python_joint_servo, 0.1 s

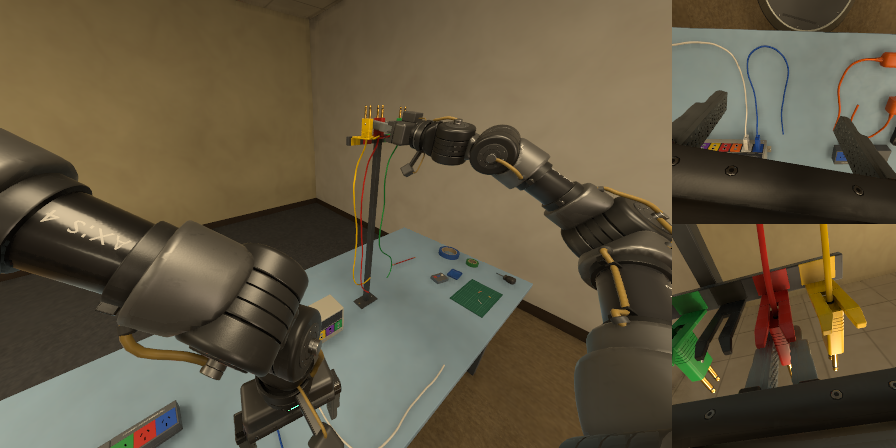R joints 109 68 -77 98 -25 -18 100, 680 -430 729, 97 20 14, -21 98 0, 13. L joints 135 -14 -110 120 -41 23 -134, 312 -56 330, 0 0 -100, 0 100 0, 110. Torso joints 787. Base. Head -25 26. Camera 134 -39 754, 81 -39 -44, -43 -90 0
right.servo_j([1.903, 1.183, -1.336, 1.717, -0.439, -0.308, 1.739])
right.gripper.move(0.013)
left.servo_j([2.351, -0.241, -1.923, 2.096, -0.723, 0.401, -2.338])
left.gripper.move(0.110)
torso.move(0.787)
base.move(0.000, 0.000, 0.000)
head.move(-0.443, 0.453)

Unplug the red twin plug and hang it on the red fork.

right.servo_j([1.895, 1.186, -1.337, 1.719, -0.429, -0.310, 1.734])
right.gripper.move(0.000)
left.servo_j([2.350, -0.240, -1.924, 2.095, -0.723, 0.401, -2.339])
head.move(-0.444, 0.456)
